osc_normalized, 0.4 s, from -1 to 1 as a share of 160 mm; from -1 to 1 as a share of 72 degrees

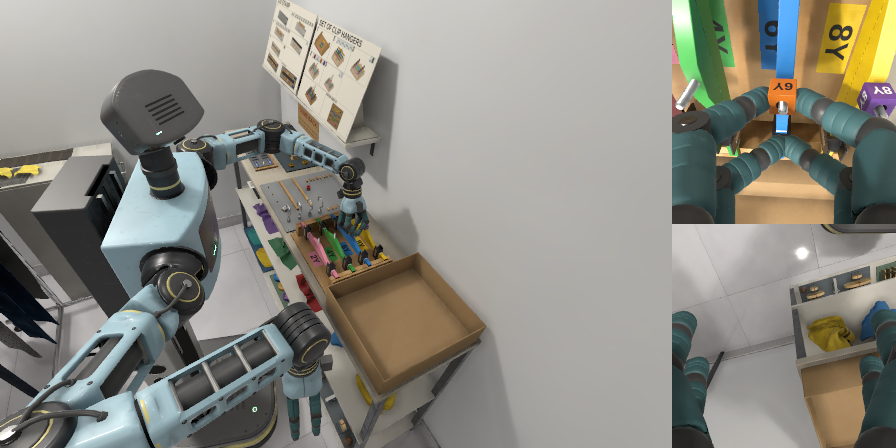R 290 -375 214, 0 0 -100, 0 100 0, 112, tips 19 -66 131, 19 66 131, -19 66 131, -19 -66 131. L 540 159 100, 6 -28 -96, 95 31 -3, 9, tips 18 12 129, 19 -13 131, -19 -3 127, -19 5 127. Base. Camera 260 -618 874, 20 71 -67, 98 -20 7

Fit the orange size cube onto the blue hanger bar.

[0.000, 0.000, 0.000, 0.000, 0.000, 0.000, -1.00, 0.000, 0.000, 0.000, 0.000, 0.000, 0.000, 0.000, 0.000, 0.000, 0.000, 0.000, 0.000, 0.001, 0.000, -0.010, 0.000, 0.000, 0.000, 0.67, 0.000, 0.234, 0.132, 0.000, -0.328, 0.296, 0.000, -0.276, 0.241, 0.000, 0.269, 0.234, 0.000, 0.000, 0.000]
